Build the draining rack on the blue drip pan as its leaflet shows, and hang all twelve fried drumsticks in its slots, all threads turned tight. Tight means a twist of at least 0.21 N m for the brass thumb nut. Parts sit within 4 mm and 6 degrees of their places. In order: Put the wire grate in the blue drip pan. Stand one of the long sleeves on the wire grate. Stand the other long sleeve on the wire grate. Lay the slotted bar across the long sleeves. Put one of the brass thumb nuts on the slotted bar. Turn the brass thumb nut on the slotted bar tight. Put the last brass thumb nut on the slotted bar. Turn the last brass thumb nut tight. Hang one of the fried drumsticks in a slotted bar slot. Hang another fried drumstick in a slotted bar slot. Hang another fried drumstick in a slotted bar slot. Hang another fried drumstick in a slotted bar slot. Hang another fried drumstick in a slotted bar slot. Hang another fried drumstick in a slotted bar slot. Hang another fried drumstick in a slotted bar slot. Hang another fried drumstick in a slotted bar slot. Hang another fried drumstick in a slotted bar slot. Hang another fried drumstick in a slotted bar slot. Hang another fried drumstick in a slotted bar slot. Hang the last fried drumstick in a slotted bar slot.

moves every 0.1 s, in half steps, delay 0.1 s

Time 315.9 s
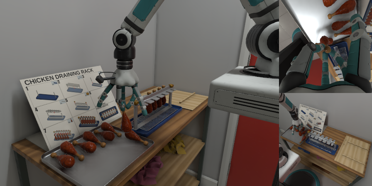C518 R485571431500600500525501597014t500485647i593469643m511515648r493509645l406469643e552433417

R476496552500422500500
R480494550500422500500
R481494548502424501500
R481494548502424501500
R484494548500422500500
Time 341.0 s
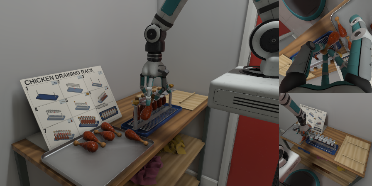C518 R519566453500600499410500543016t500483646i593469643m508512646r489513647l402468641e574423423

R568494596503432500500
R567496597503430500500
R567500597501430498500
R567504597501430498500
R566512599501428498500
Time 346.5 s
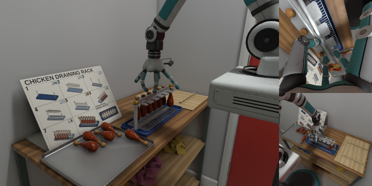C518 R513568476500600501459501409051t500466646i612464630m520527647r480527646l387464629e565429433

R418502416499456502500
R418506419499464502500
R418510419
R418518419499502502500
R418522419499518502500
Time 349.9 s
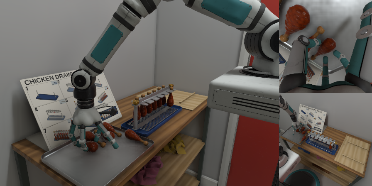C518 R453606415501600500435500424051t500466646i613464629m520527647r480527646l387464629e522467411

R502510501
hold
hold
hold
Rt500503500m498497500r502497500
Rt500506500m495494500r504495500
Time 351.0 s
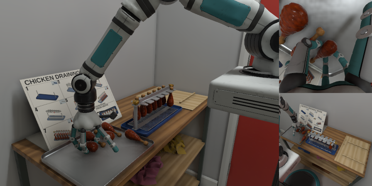C518 R453607415500600500435500424041t500471647i612464630m516523647r483523647l388464630e521468411

Rt500505498i494502505m497495498r503496498
R507496490i494502505r503497499l506502505
R513496472i495502504l505501504
R518496456i495502504l505501504
R520496450
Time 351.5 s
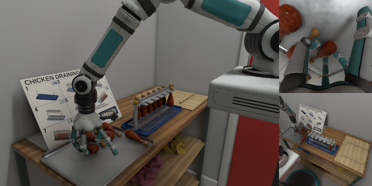C518 R455607410500600500435500424040t500471647i604466636m516522647r484522647l395466636e522467408

R522496447
R522496447
R521498451
R519498457
R513496470
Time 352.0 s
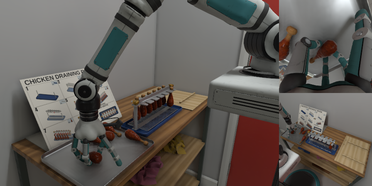C518 R461607396500600500435500424040t500471647i603467638m516522647r484522647l398466638e523464400

R508496486
hold
hold
Rt500504498m499496499r501498499
Rt500501500m499499500r500499500
Rt500499500m500501500r500501500
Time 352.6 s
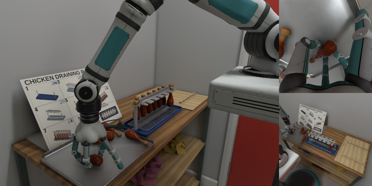C518 R461607394500600500435500424040t500471647i603467638m516522647r484522647l398466638e524463399

hold
Rt500499500m501501500r499501500
Rt500499500r499501500
Rt500497500m502502500r498503500
Rt500496500m503503500r497504500
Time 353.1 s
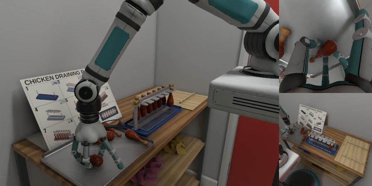C518 R461607394500600500435500424044t500469647i603467638m517524647r483524647l398466638e524463399

Rt500497500i503499498l497499497
Ri507498495l493498495
Rt500500499i508497494m501501499l492498493
Rt500501499i506498494l493498494
Ri504499496l497499497
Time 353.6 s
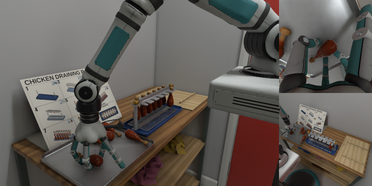C518 R461607394500600500435500424051t500466647i610464632m520527647r480527647l391465633e524463399

Ri503499497l498499498
R502494501i502499498
R498478503
R492464507500498500500i504499496l496499496
R484456511500492500500i504499496
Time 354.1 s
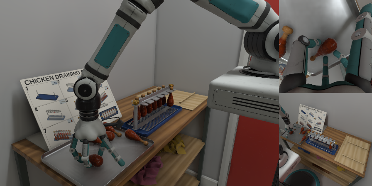C518 R460603395500600500435500424051t500467646i609464632m520527646r480527647l392465633e525461400

R472454517500484500500
R461470526500470500500
R453486530500458500500
R458494526500460500500
R470494520500470503500
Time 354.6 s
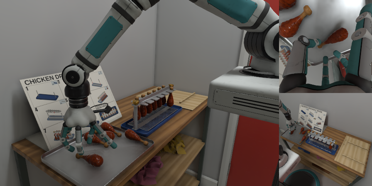C518 R449597401501600500459500409051t500467646i610464632m520527646r480527647l392465633e523464404

R487496510500484503500
hold
R503498500500500500500
hold
R502500501t500501500i503499497m499499500r501498500
R502516501t500505500m497496500r503495500
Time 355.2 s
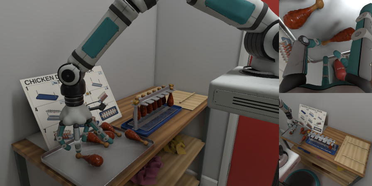C518 R447597402500600500466500406051t500467646i610464632m520527646r480527647l392465633e523465404

R504530501500502500500t500508500m495493500r505492500
R506524499t500510500m494491500r507491500
R503506500t500501499m499499499r502498499
Rt500505498i501500499m497496498r503496498l498499498
R504500501t500502500i503499497m499498500r502498499l495498496
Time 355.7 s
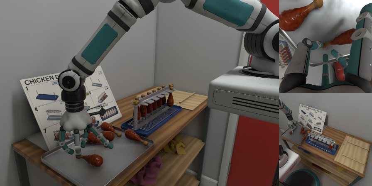C518 R447601402500600500465500406034t500475646i610464632m515520646r486520646l392465633e521468404

R503516500m498498501r502497501
R502534501t500502501m498498501r501498501
R502534501t500501500m499500500r500499500
R503524500t500505498i501500499m497496498r502497498l503501502
R503510500t500501500i503499497m499498500r500499500l499500500
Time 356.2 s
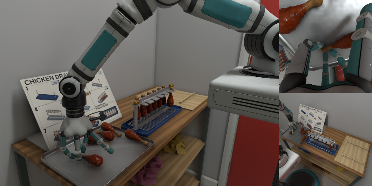C518 R447608402500600500465500406027t500478646i610464632m513518646r488517646l388463629e519473404

Rt500502499i502499498m499498499r502498499l500500501
Rt500502499i499500500m498497499r502497499l503501503
Rt500503498i496501503r503497498l506502505
Rt500502499i495501504m499499499r502498499l507502506
Ri497501502m499499499r502498499l504501503
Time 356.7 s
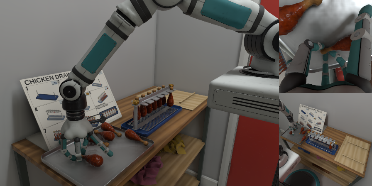C518 R447609402500600500465500406020t500482644i605466636m510514645r490514645l393465634e519473404

Ri499500500r501498499l503501503
Rt500502500l504501503
R506496499i502500499
R506476499
R506452499m500500501
